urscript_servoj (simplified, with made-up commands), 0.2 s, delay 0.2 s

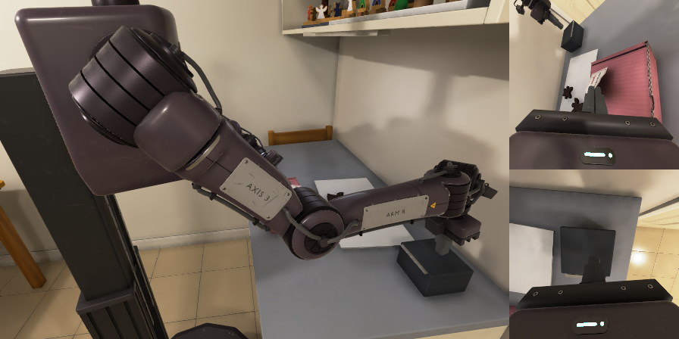R joints 38 4 -1 54 -25 -81 28, 663 -229 116, 17 -1 -99, -7 -100 0, 0. L joints 20 73 -65 107 -8 11 -15, 443 188 132, 46 -69 -55, -67 13 -73, 0. Torso joints 860. Base. Camera 102 -540 607, 26 85 -46, 94 -33 -6
right: servoj([0.6600, 0.0780, -0.0217, 0.9379, -0.4422, -1.4076, 0.4872])
right: rq_move(255)
left: servoj([0.3555, 1.2739, -1.1349, 1.8652, -0.1394, 0.1911, -0.2560])
left: rq_move(255)
set_torso([0.860])
set_base([0.000, 0.000, 0.0000])

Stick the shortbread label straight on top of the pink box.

right: servoj([0.6620, 0.0782, -0.0223, 0.9348, -0.4414, -1.4066, 0.4867])
right: rq_move(254)
left: servoj([0.3208, 1.3611, -1.1325, 1.8582, -0.1210, 0.2700, -0.2243])
left: rq_move(252)
set_base([0.000, 0.000, 0.0004])
